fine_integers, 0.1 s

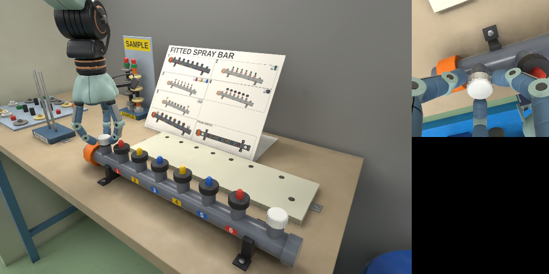R 412 217 97, -1 0 -100, -74 -67 1, 34, tips 0 -26 146, 20 12 147, -22 13 146. Base. Camera 118 -289 353, 73 52 -43, 58 -81 1
41245,21716,9744,28701,-12658,-53,3410,0,-2602,14591,2019,1185,14652,-2245,1256,14634,0,0,0

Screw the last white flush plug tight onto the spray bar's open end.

41243,21717,9746,28706,-12642,-56,3628,0,-2650,14587,2300,1320,14647,-2363,1365,14634,-1,1,1
